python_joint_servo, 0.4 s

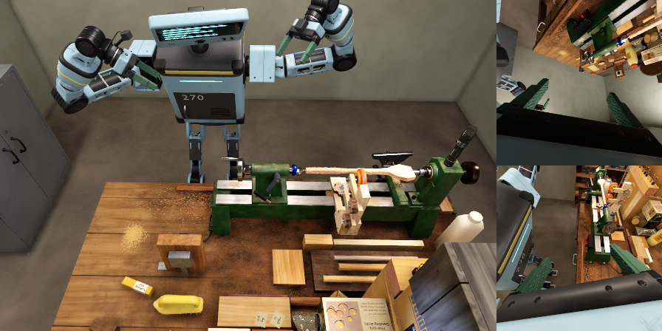R joints 114 42 -36 109 -57 88 -23, 362 -117 517, 3 79 -61, 95 17 26, 110. L joints 52 97 40 117 -45 92 -8, 263 337 551, 59 -52 -62, 77 59 24, 110. Torso joints 453. Camera 1287 202 1154, -66 -1 -75, -1 100 1
right.servo_j([1.988, 0.728, -0.626, 1.903, -0.987, 1.543, -0.403])
right.gripper.move(0.110)
left.servo_j([0.905, 1.686, 0.693, 2.049, -0.789, 1.598, -0.131])
left.gripper.move(0.110)
torso.move(0.453)

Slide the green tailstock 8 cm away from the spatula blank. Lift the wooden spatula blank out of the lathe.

right.servo_j([1.995, 0.715, -0.641, 1.901, -1.005, 1.540, -0.394])
right.gripper.move(0.070)
left.servo_j([0.894, 1.677, 0.683, 2.038, -0.808, 1.616, -0.173])
left.gripper.move(0.062)
